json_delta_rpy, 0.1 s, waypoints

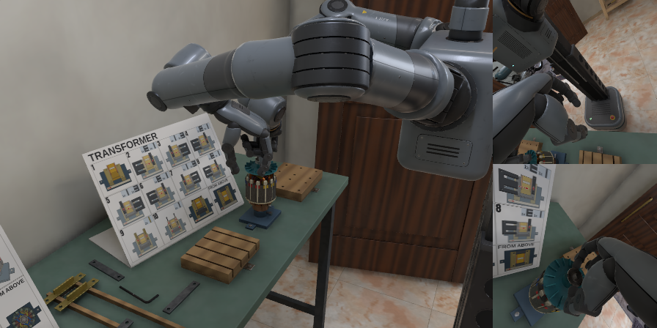R 497 -18 180, -1 -1 -100, 40 -92 1, 17, tips 16 23 108, 26 68 110, 6 45 63, -13 42 57. L 382 294 320, 1 -1 -100, 88 48 0, 20, tips 17 -21 124, 26 -72 125, 6 -44 75, -13 -40 67. Base. Camera 16 1016 704, 41 -81 -42, -89 -46 0

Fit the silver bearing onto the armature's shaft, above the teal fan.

{"right": {"position": {"x": 0.0, "y": 0.0, "z": 15.0}, "rotation": {"roll": 0.2, "pitch": -0.7, "yaw": -0.5}, "grip": 0.36, "thumb": {"thumb_x": -0.1, "thumb_y": -13.4, "thumb_z": 7.0}, "index": {"index_x": 1.1, "index_y": 13.8, "index_z": 4.9}, "middle": {"middle_x": 0.0, "middle_y": 0.0, "middle_z": 6.0}, "ring": {"ring_x": 0.0, "ring_y": -1.0, "ring_z": 5.0}}, "left": {"position": {"x": -0.7, "y": -0.2, "z": -0.5}, "rotation": {"roll": 0.2, "pitch": -0.3, "yaw": -0.4}, "thumb": {"thumb_x": 0.1, "thumb_y": -0.1, "thumb_z": 0.0}, "index": {"index_x": 0.4, "index_y": -0.6, "index_z": 1.0}, "middle": {"middle_x": 0.0, "middle_y": 0.1, "middle_z": -1.6}, "ring": {"ring_x": 0.0, "ring_y": 0.1, "ring_z": 0.4}}}
